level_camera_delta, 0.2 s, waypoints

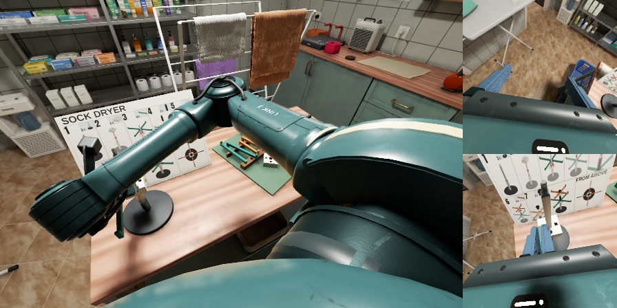R -269 353 274, -31 64 70, 91 -2 41, 8. L -560 226 -138, -62 64 46, 59 0 81, 110. Base. Head -43 44. Camera 553, 0 69 72, 100 0 0

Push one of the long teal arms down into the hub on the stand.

R500500500500498500492 L500500500 B500500500
